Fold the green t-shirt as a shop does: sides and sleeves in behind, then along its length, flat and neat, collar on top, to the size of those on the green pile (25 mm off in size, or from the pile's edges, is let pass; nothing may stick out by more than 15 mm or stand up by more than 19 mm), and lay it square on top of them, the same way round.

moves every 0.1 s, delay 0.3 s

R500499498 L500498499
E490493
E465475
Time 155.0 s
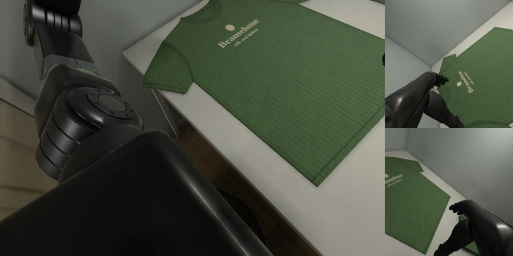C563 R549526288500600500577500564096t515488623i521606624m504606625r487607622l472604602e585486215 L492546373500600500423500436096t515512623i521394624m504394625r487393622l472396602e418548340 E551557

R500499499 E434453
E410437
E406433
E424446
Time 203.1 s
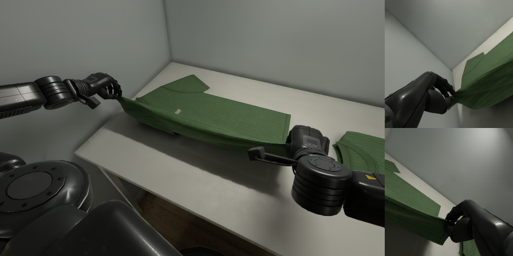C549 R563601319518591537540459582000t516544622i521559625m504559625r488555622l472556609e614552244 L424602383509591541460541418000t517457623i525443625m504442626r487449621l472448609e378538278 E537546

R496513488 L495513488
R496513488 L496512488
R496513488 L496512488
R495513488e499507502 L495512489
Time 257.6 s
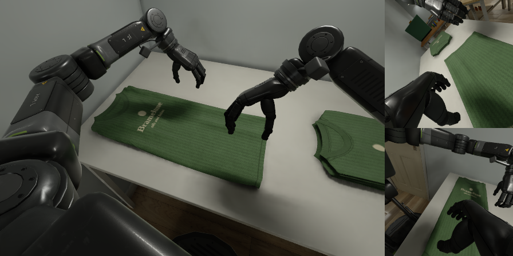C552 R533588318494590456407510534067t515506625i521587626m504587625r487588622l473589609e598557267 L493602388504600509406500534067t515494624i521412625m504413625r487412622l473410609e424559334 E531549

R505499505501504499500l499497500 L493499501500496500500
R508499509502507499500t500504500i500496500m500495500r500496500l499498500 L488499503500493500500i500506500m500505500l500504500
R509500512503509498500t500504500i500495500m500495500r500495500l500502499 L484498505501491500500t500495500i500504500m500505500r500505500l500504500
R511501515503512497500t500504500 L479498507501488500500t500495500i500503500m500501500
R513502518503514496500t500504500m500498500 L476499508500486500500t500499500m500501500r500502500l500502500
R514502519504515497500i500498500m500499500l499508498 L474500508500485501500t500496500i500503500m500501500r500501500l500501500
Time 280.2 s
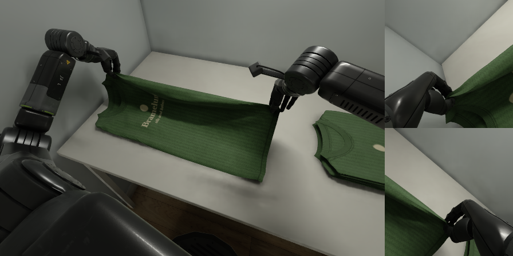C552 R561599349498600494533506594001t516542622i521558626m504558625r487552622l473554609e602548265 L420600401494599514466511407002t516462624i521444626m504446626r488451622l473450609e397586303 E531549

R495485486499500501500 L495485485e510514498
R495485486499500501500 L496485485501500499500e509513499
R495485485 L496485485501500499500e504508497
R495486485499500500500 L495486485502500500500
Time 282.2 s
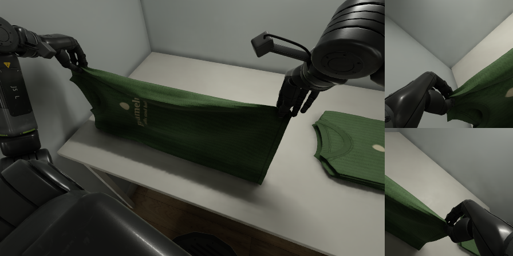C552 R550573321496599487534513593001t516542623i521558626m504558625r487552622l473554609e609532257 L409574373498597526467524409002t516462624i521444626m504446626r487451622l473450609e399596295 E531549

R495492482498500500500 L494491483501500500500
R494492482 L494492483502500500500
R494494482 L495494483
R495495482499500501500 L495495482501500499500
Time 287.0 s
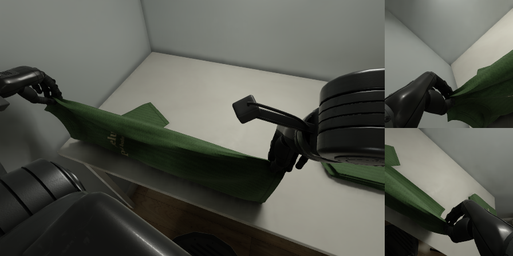C552 R540581292494598481533520592001t516542623i521558626m504558625r487552622l473554609e612533255 L400581346500595531467529410002t516461624i521444626m504446626r487451622l473450609e397606269 E531549

R507506515 L507505515498500501500e502500512
R508506516 L507504516498500501500
R507506516 L507505517
R507506516 L507505516499500501500
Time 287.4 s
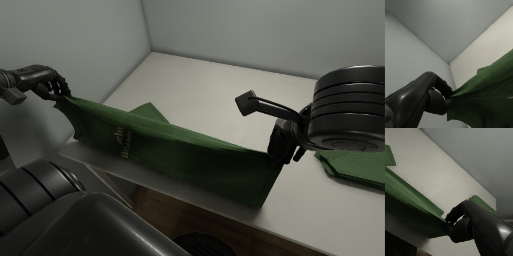C552 R543584298494598481533520592001t516542623i521558626m504558625r487552622l473554609e612536255 L402584352499596527467526409002t516461624i521444626m504446626r487451622l473450609e398605273 E531549

R507506515 L507505516498500501500
R507505515 L506505516498500501500
R507506515 L507505516498500501500
R507506516 L507505516498500501500
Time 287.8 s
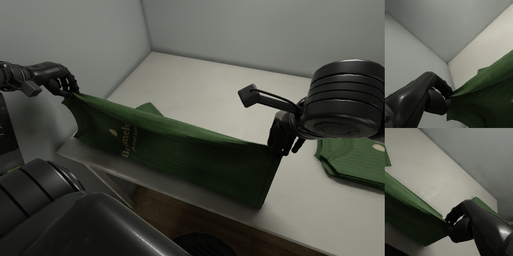C552 R545587305494598481533520592001t516542623i521558626m504558625r487552622l473554609e612538256 L404587359498597525467523409002t516461624i521444626m504446626r487451622l473450609e397603276 E531549

R507506516 L507505515498500501500
R507506515e496501504 L506505515498500501500
R507506515499501500500 L506504516498500501500
R507505515 L506505516497499501500
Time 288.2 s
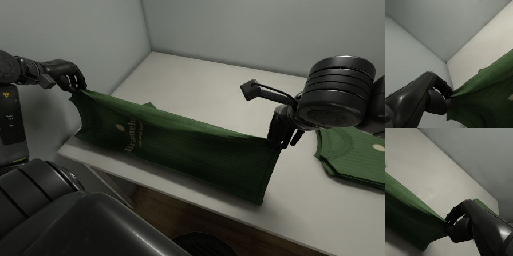C552 R547589310493598481533521592001t516542623i521558626m504558625r487552622l473554609e611540256 L406589365497598522466520408002t516462624i521444626m504446626r487451622l473450609e396602279 E531549

R506506515500500501500 L507506515497499501500
R506507514 L507506515498500501500
R507508514500500501500 L507506515498500501500
R507508514499500500500 L506507514498500501500e502496511
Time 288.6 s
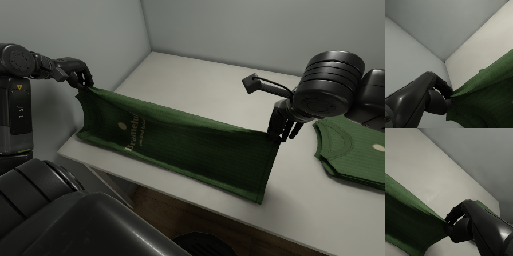C552 R550592317493598480533522592001t516542623i521558626m504558625r487552622l473554609e610541258 L409592372496598517467515407002t516462624i521444626m504446626r487451622l473450609e395598284 E531549

R506508513 L506507513498500501500e504498512
R505508513 L506507513498500501500e508501514
R505509513 L506508513497500501500e511503515
R506510513500500501500 L506509513497500501500m500504498e509501513
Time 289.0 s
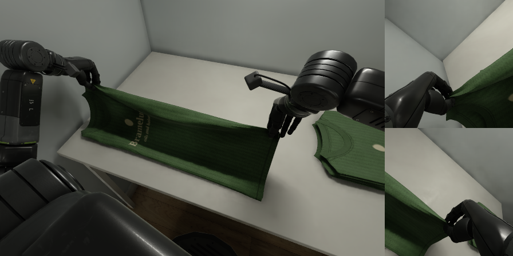C552 R552596323493597479533523592001t516542623i521558626m504558625r487552622l473554609e609544259 L411596378494599514466511406002t516462624i521444626m504446626r487451622l473450609e395596288 E531549

R506510512499500501500 L506510513497500501500
R506511512 L505510513498500502500
R505511511 L505510512498500502500
R505511511 L505510512498500501500
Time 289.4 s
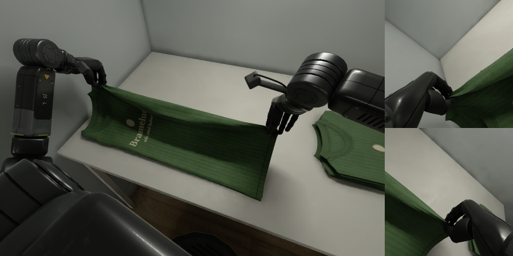C552 R554600329492597478533524591001t516542623i521558626m504558625r487552622l473554609e607547261 L413600383493599509466506406002t516462624i521445626m504446626r488451622l473450609e398596294 E531549

R506511511500500500500 L505510512497500501500
R505511512 L505510512497500501500
R505511512499500500500 L505510512497500501500
R505511512 L505510512498500501500
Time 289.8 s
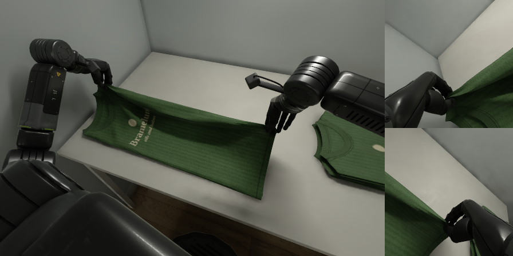C552 R556605334492597477533524591001t516542623i521558626m504558625r487552622l473554609e605549263 L415605389491599506466502406002t516462624i521445626m504446626r488451622l473450609e399594297 E531549

R505511511 L505510512498500501500
R505511511 L505510511498500501500
R506511511 L505510511498500501500
R505511511 L505510511497500501500
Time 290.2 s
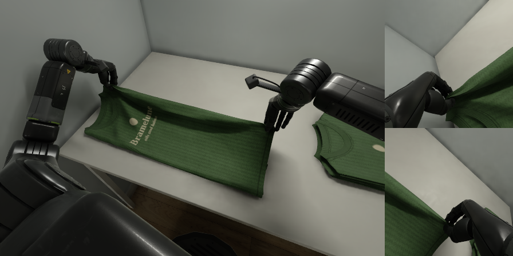C552 R557610339492597476533526591001t516542623i521558626m504558625r487552622l473554609e602552265 L417610394490599501466498406002t516462624i521445626m504446625r488451622l473450609e400592302 E531549

R504511510 L505511512497500501500
R505511510e493504505 L505510512498500501500
R505511510e492503506 L505511511498500501500
R504509509 L504509509498500501500
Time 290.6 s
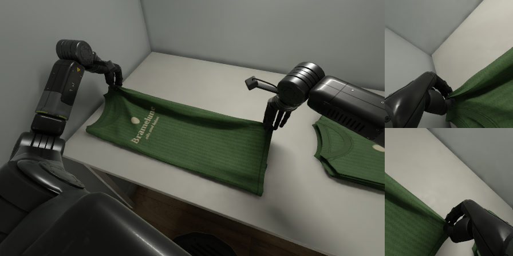C552 R559615344492597476533526591001t516542623i521558626m504558625r487552622l473554609e599555267 L419615399488599497466493406002t516462624i521445626m504446625r488451622l473450609e403591306 E531549

R503508507 L503507507498500501500
R503506505 L503505505
R502504503 L502503503
L501501501
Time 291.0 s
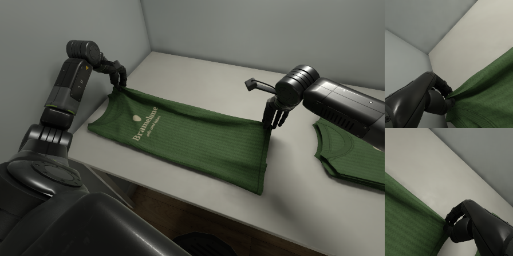C552 R561619348492597476533525591001t516542623i521558626m504558625r487552622l473554609e597557268 L420619403487599493466489407002t516462624i521445626m504446625r488451622l473450609e406590310 E531549

R501500499
hold
hold
hold
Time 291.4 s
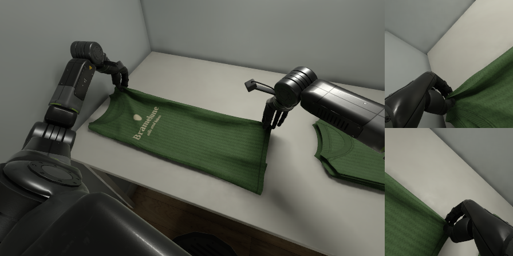C552 R561621349492597476533525591001t516542623i521558626m504558625r487552622l473554609e596558269 L421620404487599493466489407002t516462624i521445626m504446625r488451622l473450609e407590311 E531549

hold
R500498498 L500498498
hold
hold
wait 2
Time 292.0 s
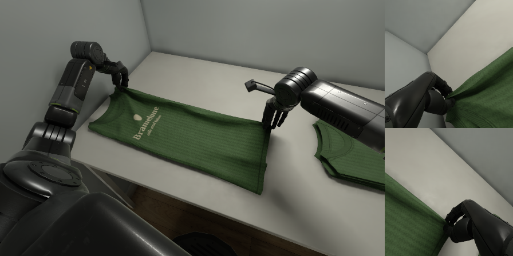C552 R561621349492597476533525591001t516542623i521558626m504558625r487552622l473554609e596558269 L421620404487599493466489407002t516462624i521445626m504446625r488451622l473450609e407590311 E531549

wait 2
R500499500 L500498500
R501499501 L501499502
R501500502 L502500504
R502501503 L503500505
R502502505 L504501507
R503502506501500500500 L504502508
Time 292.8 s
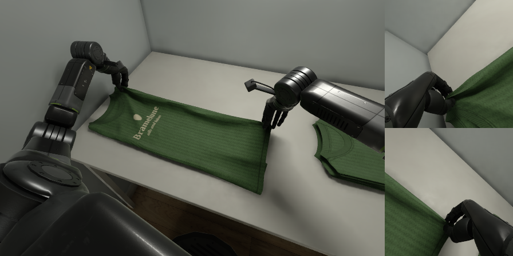C552 R561621350492597476533525591001t516542623i521558626m504558625r487552622l473554609e595558269 L421620405487599493466489407002t516462624i521445626m504446625r488451622l473450609e408589312 E531549

R502503506 L505504509499500500500
R503504506 L504504509
R503504506 L504504509
R503504506 L503504508
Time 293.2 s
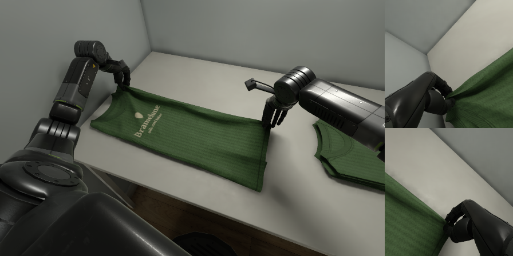C552 R562622352492597476533525591001t516542623i521558626m504558625r487552622l473554609e593559270 L422622408487599493466489407002t516462624i521445626m504446625r488451622l473450609e411589315 E531549

R502505505 L504505507
R502507505 L504506507
R502507504 L503506506
R502506503 L502505505
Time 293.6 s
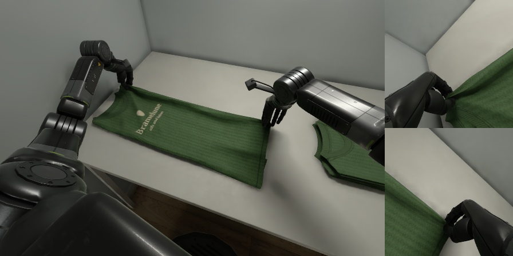C552 R563624355492597477533525591001t516542623i521558626m504558625r487552622l473554609e591560271 L423624412487599492466488407002t516462624i521445626m504446625r488451622l473450609e415588318 E531549

R502504502 L502503503
R502502501 L502502502
R501500500
hold
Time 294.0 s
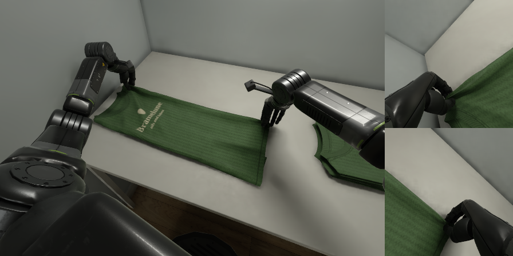C552 R564627357492597477533525591001t516542623i521558626m504558625r487552622l473554609e589562272 L424627415487599492466488407002t516462624i521445626m504446625r488451622l473450609e417587320 E531549

hold
L500499498
hold
hold
hold
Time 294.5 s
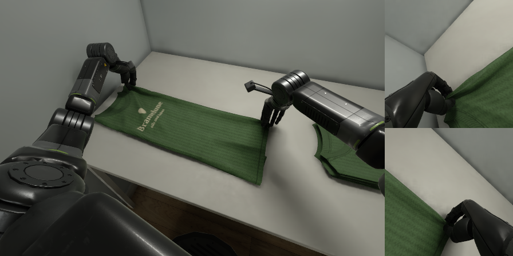C552 R564628358492597477533525591001t516542623i521558626m504558625r487552622l473554609e588562273 L425628416487599492466488407002t516462624i521445626m504446625r488451622l473450609e418587321 E531549

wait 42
R501499500
R501499501501500500500
R502499503
R502498504501500500500
R503498506502500500500
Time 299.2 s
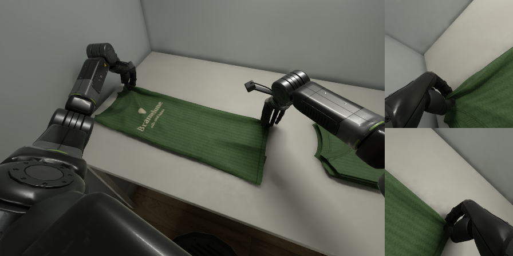C552 R564628358492597477533524591001t516542623i521558626m504558625r487552622l473554609e588562273 L425628415487599492466488407002t516462624i521445626m504446625r488451622l473450609e418587321 E531549

R503498507
R504499507502501499500
R504499507502501499500
R504499508503500499500
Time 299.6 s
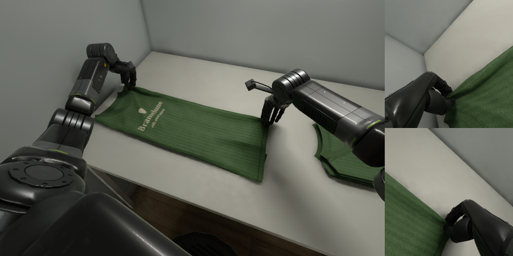C552 R565628361492597479533523592001t516542623i521558626m504558625r487552622l473554609e586563274 L425628415487599492466488407002t516462624i521445626m504446625r488451622l473450609e418587321 E531549

R504498508
R504498507502500500500
R503498505502500500500
R502498503
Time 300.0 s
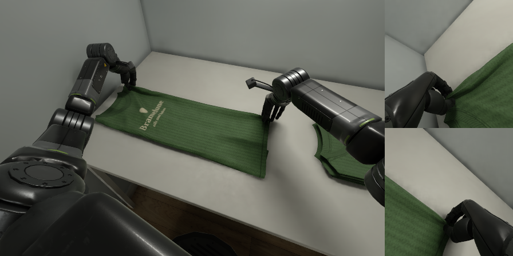C552 R567628365493598482533520592001t516542623i521558626m504558625r487552622l473554609e583563275 L425628415487599492466488407002t516462624i521445626m504446625r488451622l473450609e418587321 E531549

R502498502501500499500
hold
hold
hold
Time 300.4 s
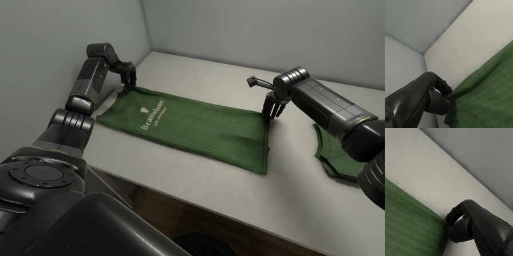C552 R567628367493598483533518592001t516542623i521558626m504558625r487552622l473554609e581563276 L425628415487599492466488407002t516462624i521445626m504446625r488451622l473450609e418588321 E531549

hold
R500496498 L500495498501500500500
R500493497 L500492497
R500489496 L499489496502500500500
R499486494 L499487495
R499483493e508489498 L499483494502500499500
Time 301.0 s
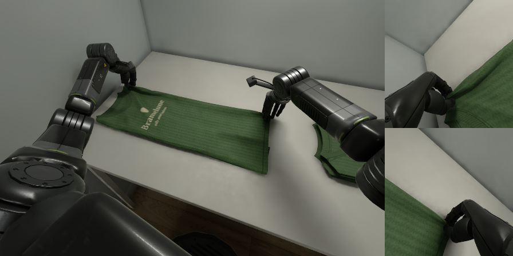C552 R567627367494598483534518593001t516542623i521558626m504558625r487552622l473554609e581563275 L425627415487599493466489407002t516462624i521445626m504446625r488451622l473450609e417588320 E531549

R498481492e509487498 L498481493503500499500
R498480491 L498480492503500499500
R497480490 L498481491502500499500
R498480491 L498480491502500499500
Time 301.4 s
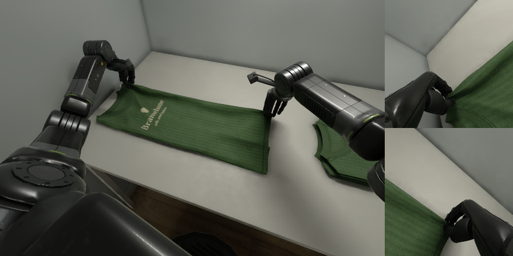C552 R567622365494598484533517593001t516542623i521558626m504558625r487552622l473554609e586559274 L424622414488599495466491406002t516462624i521445626m504446625r488451622l473450609e414588318 E531549

R498481490499500500500 L497480491503499499500
R497481490 L498481490503499499500
R497480490 L497481490503500499500
R497481489 L497482490
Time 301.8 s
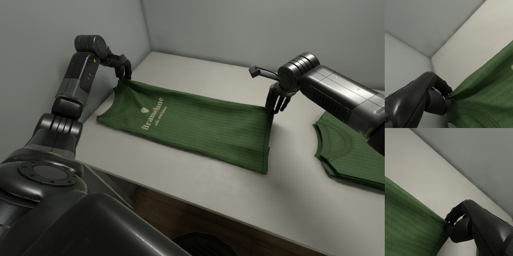C552 R566614362494598484534518593001t516542623i521558626m504558625r487552622l473554609e590555273 L423615411489599499466495406002t516462624i521445626m504446625r488451622l473450609e410587315 E531549

R497481489 L497483490502500499500
R497483488 L497483489503500499500
R496483488 L497483489503500499500
R497483488e506488496 L497483488503500499500
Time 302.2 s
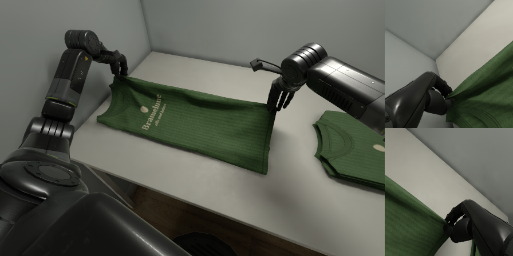C552 R564607358494598483534518592001t516542623i521558626m504558625r487552622l473554609e593551271 L422608408490599503466499406002t516462624i521445626m504446625r488451622l473450609e406587312 E531549

R496483488 L497484488503500499500
R496483486499500501500 L496484487503500499500
R496484485 L496484487502500499500
R496484485 L496484486502500499500
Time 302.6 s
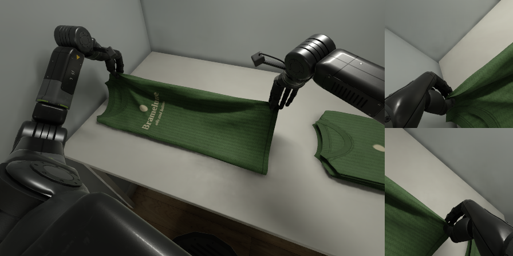C552 R563601354494598483534518592001t516542623i521558626m504558625r487552622l473554609e597547269 L421602404491599507466504406002t516462624i521445626m504446625r488451622l473450609e403587309 E531549

R496484485 L496485486503500499500
R495484484 L495486485503500499500
R494485483 L495485485503500499500
R494485483 L495485484503500499500
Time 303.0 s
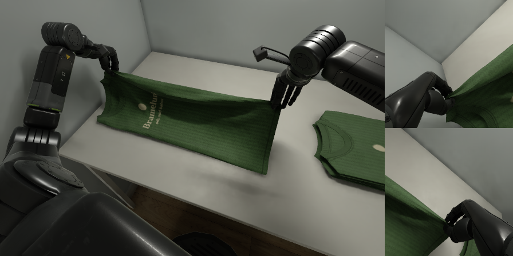C552 R561595349493598482534519592001t516542623i521558626m504558625r487552622l473554609e600544267 L419596399493599511467508406002t516462624i521445626m504446625r488451622l473450609e400588305 E531549

R495485483 L495486484503500499500
R495485483 L495486484502500499500
R495486483 L495486484502500499500
R494486483499500500500e503490496 L495486484503500499500
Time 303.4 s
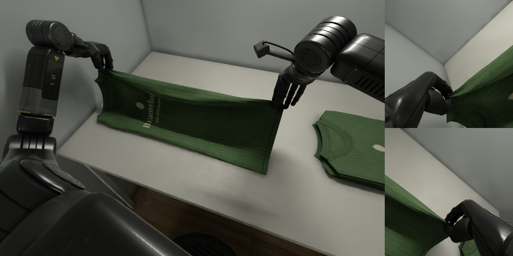C552 R558589343493598482533519592001t516542623i521558626m504558625r487552622l473554609e603541264 L417591394494599515467513407002t516462624i521445626m504446625r488451622l473450609e399591302 E531549

R495487483e503490496 L495487484503500499500
R495487482e503491496 L495487484
R495487482e503493496 L495488484502500499500
R494487483e503491495 L495488484503500499500
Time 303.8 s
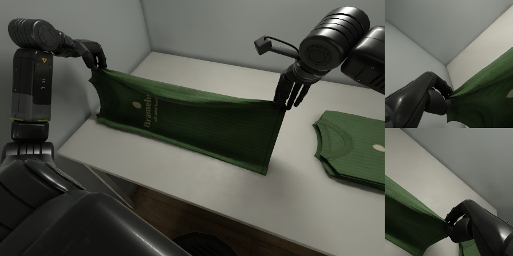C552 R556583336493598482534519592001t516542623i521558626m504558625r487552622l473554609e605537262 L415586388496598519467517407002t516462624i521445626m504446625r488451622l473450609e399593299 E531549

R495488483 L495488483
R495488482 L495487483502500500500
R494489482 L495489483502500499500
R494488482 L495489484503500499500
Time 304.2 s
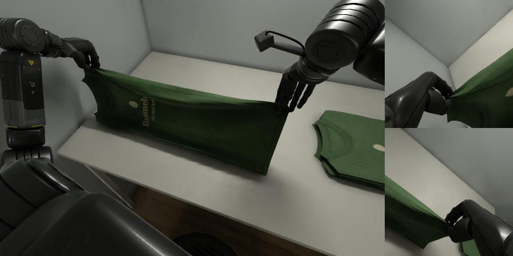C552 R554579330493598482534519592001t516542623i521558626m504558625r487552622l473554609e607535260 L413582382497597523467520408002t516462624i521445626m504446625r488451622l473450609e399595296 E531549

R494489482 L495489484
R495489481 L495489483502500499500
R494490481 L495489482502500499500
R494490481 L494489482503500499500
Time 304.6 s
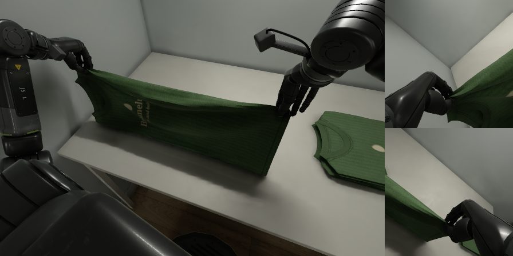C552 R551575323493598482534519592001t516542623i521558626m504558625r487552622l473554609e608532258 L411578376498597526468524408002t516462624i521445626m504446626r488451622l473450609e399597294 E531549

R494490481 L494489483
R495491483 L495491485502500500500
R496493486 L497493487502500500500
R497495489 L498494490
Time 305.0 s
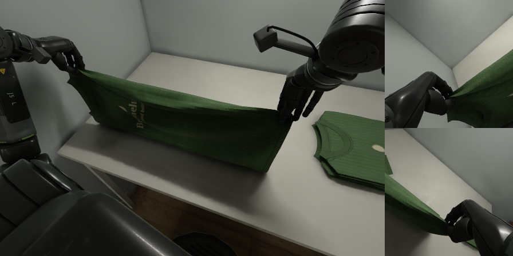C552 R549571316493598482534519592001t516542623i521558626m504558625r487552622l473554609e609530256 L408574369500596529468528409002t516462624i521445626m504446626r488451622l473450609e400598293 E531549

R498496492 L498495493
L499496496
hold
R501499499
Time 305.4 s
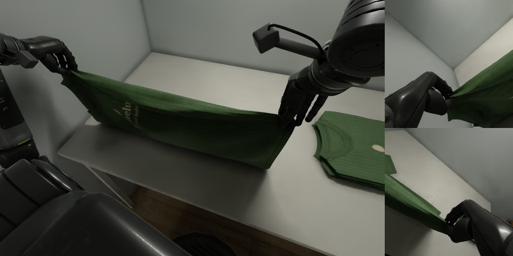C552 R547569311493598482534519592001t516542623i521558626m504558625r487552622l473554609e610529255 L407571365500595531468530410002t516462624i521445626m504446626r488451622l473450609e400599292 E531549

hold
hold
hold
hold
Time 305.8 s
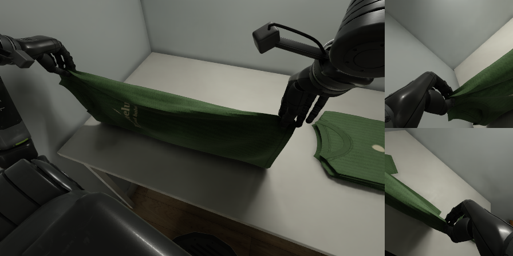C552 R547569310493598482534520592001t516542623i521558626m504558625r487552622l473554609e610529255 L407571364500595531468529410002t516462624i521445626m504446626r488451622l473450609e400599292 E531549

R502500500 L501499500
hold
hold
hold
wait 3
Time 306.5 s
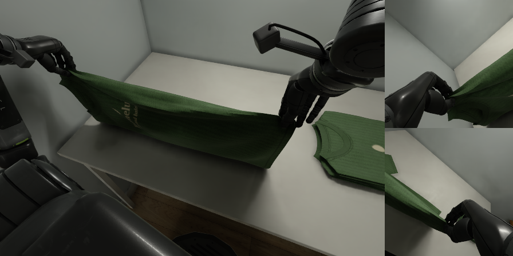C552 R547569310493598482534520592001t516542623i521558626m504558625r487552622l473554609e610529255 L407571364500595531468529410002t516462624i521445626m504446626r488451622l473450609e400599292 E531549

hold
R501502499 L501501499
R501506500 L501503500
R501510500 L501506500501501499500
R501512501 L501507501
R501514503500499500500e501505501 L501510502
R502516504 L502511504
R504515506 L503512506499500500500
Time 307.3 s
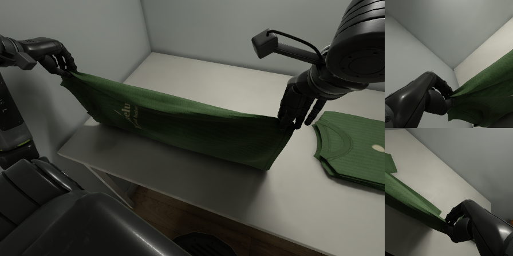C552 R547572310493598481534520592001t516542623i521558626m504558625r487552622l473554609e610531256 L407573365501595532467530410002t516462624i521445626m504446626r488451622l473450609e401601291 E531549

R504513508 L504510508
R505512511 L505510511499500500500
R505510512 L506509513
R506509514 L506508514499500501500
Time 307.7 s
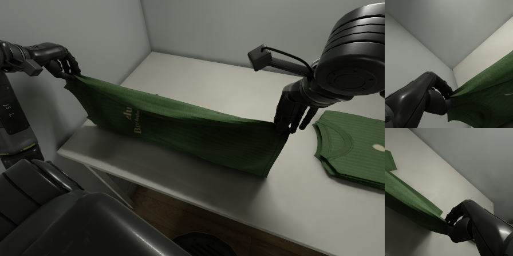C552 R548577313493598481533520592001t516542623i521558626m504558625r487552622l473554609e610533256 L407578367501595531467530410002t516462624i521445626m504446626r488451622l473450609e402603290 E531549

R506508514 L506508514499500501500
R507507514 L506507514498500501500
R507507514 L507506515498500501500
R507506515 L507505516498500501500
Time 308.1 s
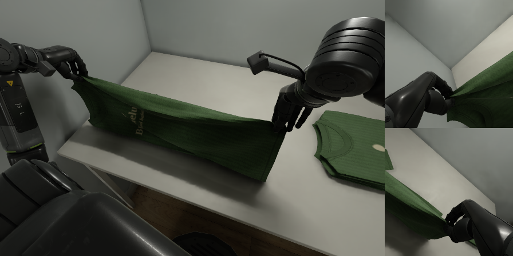C552 R549582318493598481533520592001t516542623i521558626m504558625r487552622l473554609e609536258 L409582372500596529467528410002t516462624i521445626m504446626r488451622l473450609e403603291 E531549

R507506516 L507505516498500501500
R507505516 L507505516
R506506515 L506505515498500501500
R507506515 L506505515
